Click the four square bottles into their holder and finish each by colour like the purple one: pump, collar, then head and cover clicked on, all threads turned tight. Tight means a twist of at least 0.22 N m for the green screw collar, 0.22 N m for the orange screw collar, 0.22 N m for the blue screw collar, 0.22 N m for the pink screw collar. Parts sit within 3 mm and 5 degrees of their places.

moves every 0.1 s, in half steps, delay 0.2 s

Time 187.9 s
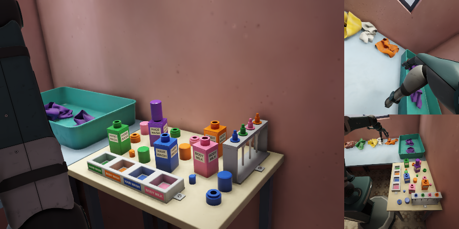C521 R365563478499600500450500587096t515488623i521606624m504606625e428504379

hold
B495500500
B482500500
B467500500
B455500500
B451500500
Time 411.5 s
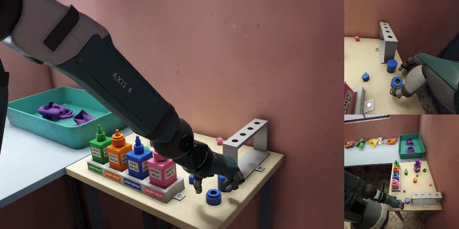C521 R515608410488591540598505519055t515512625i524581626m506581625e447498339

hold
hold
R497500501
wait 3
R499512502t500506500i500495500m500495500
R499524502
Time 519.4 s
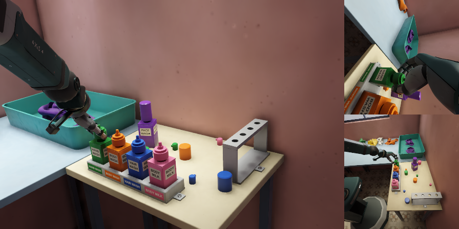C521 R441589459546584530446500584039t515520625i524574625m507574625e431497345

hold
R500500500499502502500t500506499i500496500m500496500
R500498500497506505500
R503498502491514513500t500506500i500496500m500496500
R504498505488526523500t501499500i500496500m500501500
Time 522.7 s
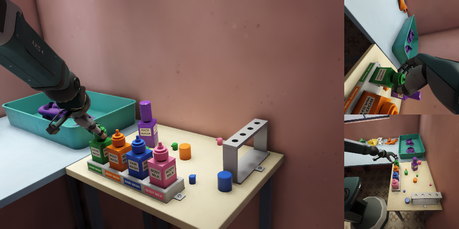C521 R441589459546584530446500584038t515520624i524573625m506574625e431497345

R500500500497504505500
R502500501491512513500t500505500i500494500m500495500
R504498505486526525500t501501500i500499500m500499500
R507498507483548544500t501505499i499497499m500497499
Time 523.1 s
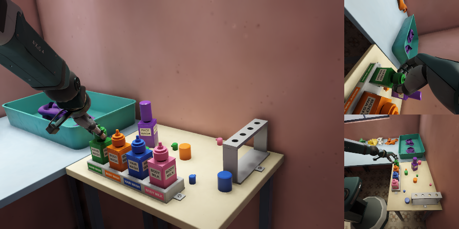C521 R441589459545585528447500585033t515522624i524570626m506571625e431497345

R510496507482570557500t502511498i499495499m500495498
R511498505488582563500t502514497i499494499m500493498
R512498500498586563500i499494498
R512500496510586561500t502514497i499493498m500493498
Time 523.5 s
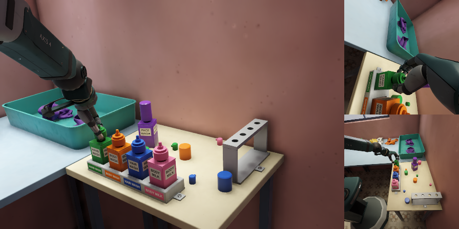C521 R441589459522597505479499598031t514524624i524569625m506570625e432499350

R512504493520584561500t502513497
R509504489532580561500
R508506488539570558500
R505504492526542538500
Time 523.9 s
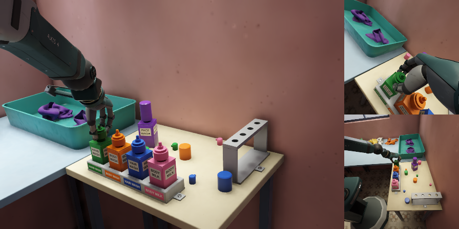C521 R441589459479597511543499590029t514524624i524568625m506570625e433498348

R503502495510514514500
R499502497
R499500497500500500500
Rt501510498i499495499m500495499
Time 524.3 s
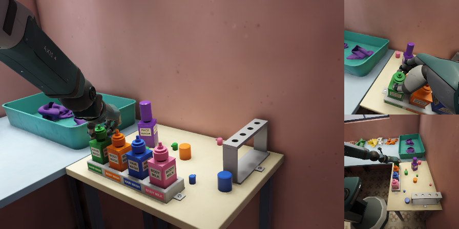C521 R442589459461584538570500571030t515524624i524568625m507569625e433497344

R498500499497496498500t500503500i500498500m500498500
R497500501490488489500t500499500i500501500m500501500
R494498506477462466500t500497500i500503500m500503500
R492496509465432444500t499497500i500503500m500504500
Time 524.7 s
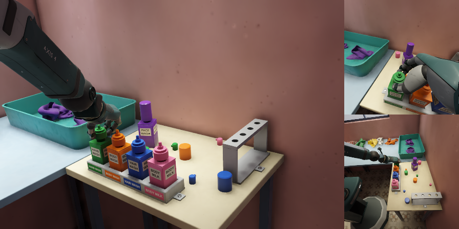C521 R442589459461584538570500571031t516524624i524569626m507570625e433497344

R489496510467416436500
R488496507479410434500m499500500
R487498501493408434500i500502500m500499500
R487500499503408433500m500500501
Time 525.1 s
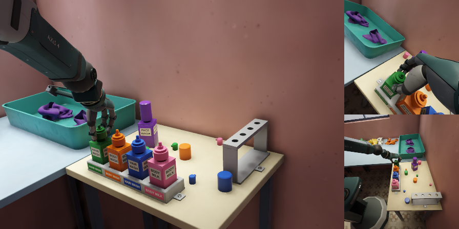C521 R442589459486599506533499595037t515521625i524572626m507574625e433499349

R488502492517412430500i499501500
R489504491527422432500m500501500
R493502493518454457500
R497500498505484484500
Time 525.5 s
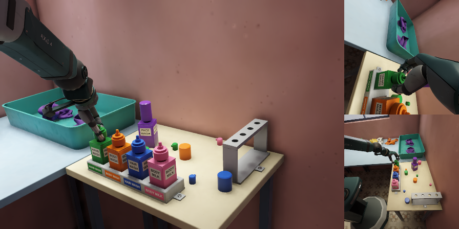C521 R441589459528596509472499596038t515520625i524574626m506573625e431498348

hold
hold
R500500500501502503500t500506499i500494499m500495500
R500500500498506506500
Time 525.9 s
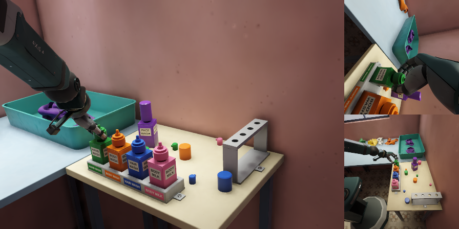C521 R441589459546584530445500584039t515520625i524574626m507574625e431497345

R502500501491514513500t500505500i500494500m500495500
R504498505486524525500t500501500i500499500m499500500
R507496507485548542500t501505499i500498499m500498499
R510496507482570557500t502511498i499496499m500496499
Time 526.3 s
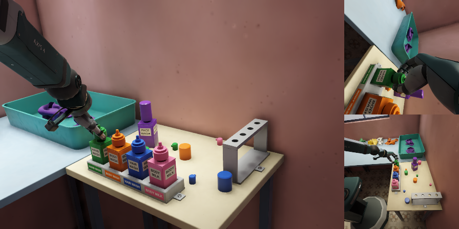C521 R441589459541588523452500588032t514523625i524570626m507570625e431498346

R511498505488582563500t503513497i499494499m500494498
R511498502498586563500
R511500498510586561500t503513497i499493498m500494498
R510502495520584561500m500494499
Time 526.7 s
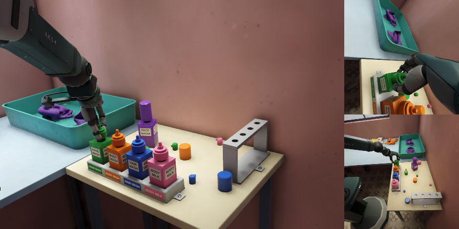C521 R441589459505600500504499600030t514524624i524570625m506570625e432499350

R508504491532580561500
R508506488539570558500
R504504491527542536500
R500502496510514514500
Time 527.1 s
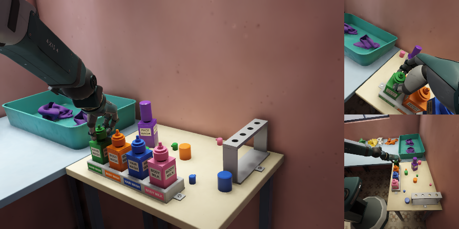C521 R441589459470593521556499583030t514524624i523569625m506569624e433498346

hold
hold
R499500502497496498500t502510498i500495499m500496499
R498498503492488490500t501503500i500498500m500499500
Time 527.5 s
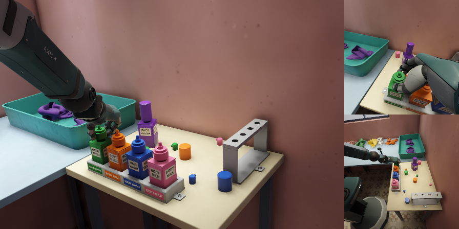C521 R442589459461584538571500571030t514524624i524570625m506569625e433497344

R493496507478462467500t500499500i500501500m500501500
R491496511464434446500t499497500i500503500m500504500
R489496510467418436500i500503500
R487498506479410434500
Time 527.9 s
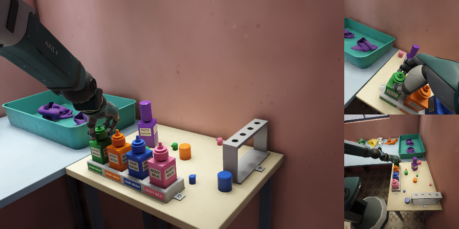C521 R442589459471593521555498584033t515523624i524571625m506570625e433498346

R487498501493408434500t500499500
R488500497504408431500
R488504492517412430500t501499500m500500501
R489504491525424433500
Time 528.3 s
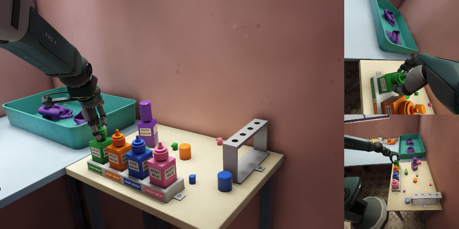C521 R441589459516599503489499599037t514521624i524573625m506573625e432499350

R493502493518454457500
hold
R500502500501498498500m500501500
R500500500500500500500
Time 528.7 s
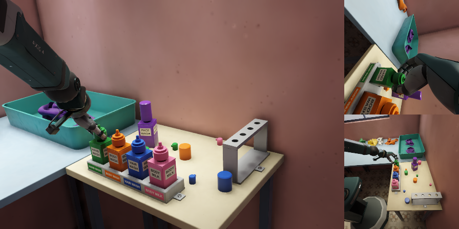C521 R440589459546584530446500584038t515520624i524573625m506573625e431497345

hold
R500500500t500505500i500495500m500495500
R500500500499502502500
R500500500497504505500t500505500i500495500m500495500
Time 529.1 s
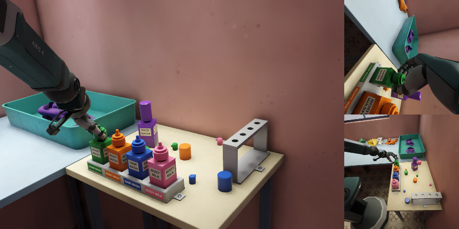C521 R440589459546584530446500584038t515520624i524573625m506574626e431497345

R502500501491512513500t500501500i500499500m500499500
R504498505486526525500t501506499i499497499m500497499
R507496507485548542500t502511498i499495499m500495498
R510496507482570557500t502514497i499493499m500494498
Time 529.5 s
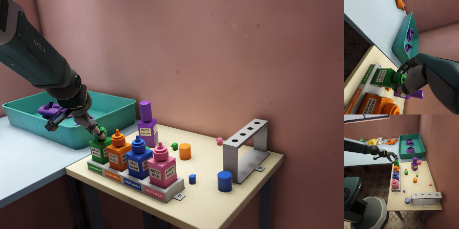C521 R440589459541588523452500588033t514523625i524570626m506570626e431498346

R511498505488582563500
R511500502498586563500t502514497i499492498m500493498
R511500498510586561500
R512502493520584561500t503514497
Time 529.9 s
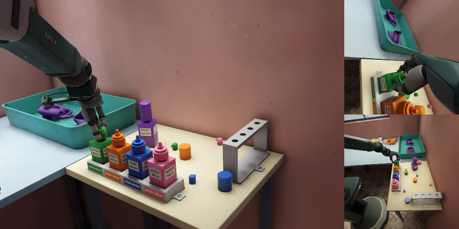C521 R441589459511599501495500600030t514524624i524569626m507569625e432499350

R509504489532580561500
R508506488539570558500
R504504491527542536500
R500502496510516514500
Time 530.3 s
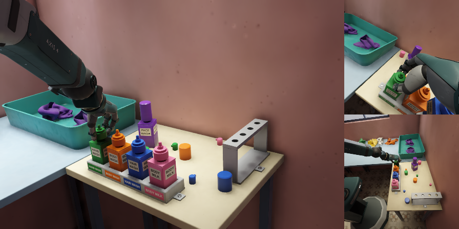C521 R442589459467590527561499579030t514524624i524569626m507569625e433498346

hold
R498500499500500500500
Rt503510498i499494499m499495500
R498500499497496498500t501504500i500498500m500498500
R496500502492488490500t500499500i500501500m500501500
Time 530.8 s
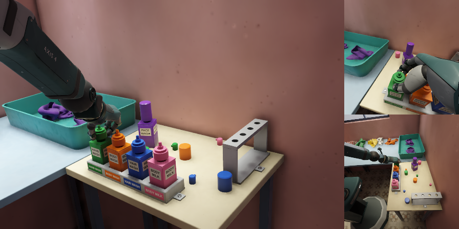C521 R442589459461584538571500571030t514524624i524569626m507569625e433497344

R493498507478462467500t500497500i500503500m500503500
R491496511464434446500t499496500i500504500m500504500
R489496510467416436500
R490496505479410434500
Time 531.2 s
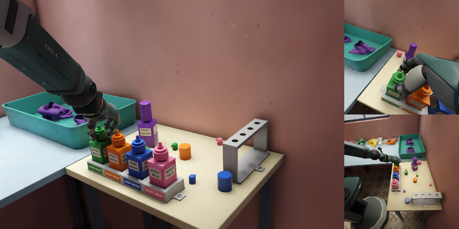C521 R442589459467591526560498580034t514523625i524571626m507571625e433498346

R488498500493408434500t501499500
R487502499504408431500i500500499
R487504494517412430500
R489504491525424433500
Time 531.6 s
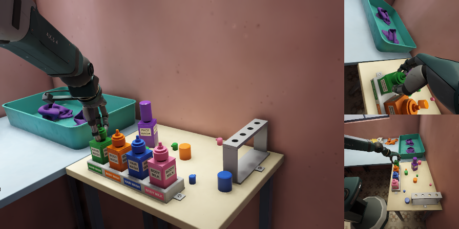C521 R441589459510600501498499600039t514520625i524574626m507574625e432499350

R494502491518454457500
R497500498507484485500
hold
R500500500500500500500
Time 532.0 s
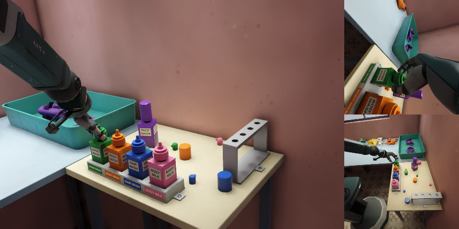C521 R441589459545584529447500585039t515519625i524574625m507574625e431497345

hold
Rt500506499i499496500m500495500
R500500500499502502500
R500500500497504505500t500505500i500496500
R502498501491514513500t500499500i500496500m500501500
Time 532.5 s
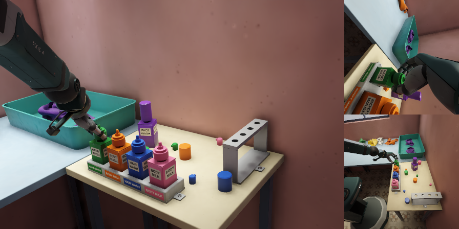C521 R441589459546584530446500584037t515520625i524573625m507573625e431497345

R504498505486526525500i500496500m500501500
R507498507485548542500t501504499i500499500m500497499
R510496507482570557500t501509499i499498500m500495499
R513498506488580563500t501508499i499498499
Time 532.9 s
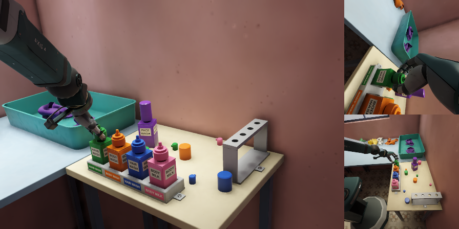C521 R440589459541588523452500588033t514522624i524570625m507572625e431498347

R513498501498586563500t501508499i499496499m500495499
R511500498510586561500t501509498
R512502493520584561500t502510498i500495499m499495499
R509504489532580561500t502511498m499494499
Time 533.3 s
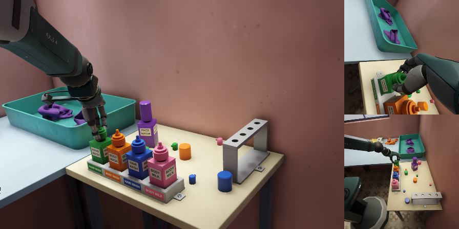C521 R441589459505600500503500600031t514524624i524569625m507570625e433499350

R509506489539570558500t502511497i499494498m500494498
R505504492526542538500
R502502497510516514500
hold
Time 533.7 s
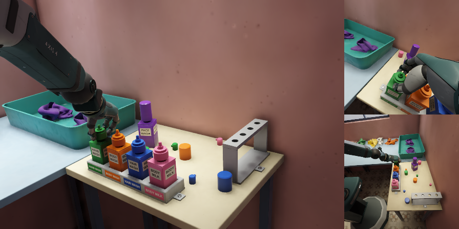C521 R441590459464587533566499575030t514525624i524569625m506570625e433497345

R499500497500500500500
Rt501509498i499495499m500496499
R500500500495496497500t500503500i500498500m500499500
R499498502490488489500t500499500i500501500m500501500
